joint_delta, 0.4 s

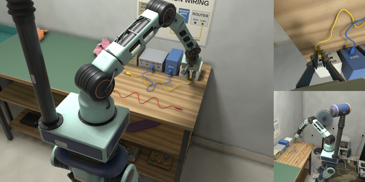R joints 26 57 -1 82 30 20 -52, 667 -257 57, 43 -2 -90, 0 100 -2, 14. Torso joints 406. Base. Camera -594 -387 917, 74 27 -62, 36 -93 2

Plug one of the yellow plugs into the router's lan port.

R504513502474499508500486 B500500500
